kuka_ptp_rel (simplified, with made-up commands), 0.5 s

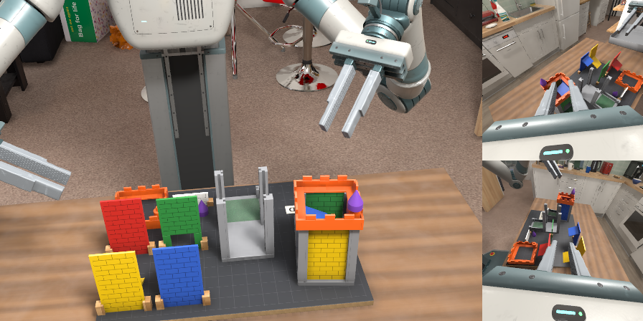R joints 44 38 -22 95 -79 85 -49, 635 -177 217, 8 85 -52, 100 -8 1, 30. L joints 28 40 5 128 -111 90 -1, 600 288 268, 64 -52 -57, -63 -78 0, 30. Torso joints 707. Camera 1378 104 753, -82 2 -57, 6 100 -5

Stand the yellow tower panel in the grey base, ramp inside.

R: PTP_REL {A1 12.80, A2 -10.42, A3 -10.95, A4 -18.81, A5 -8.29, A6 4.97, A7 -6.63}
L: PTP_REL {A1 0.03, A2 0.05, A3 -0.14, A4 0.18, A5 -0.26, A6 0.05, A7 -0.04}
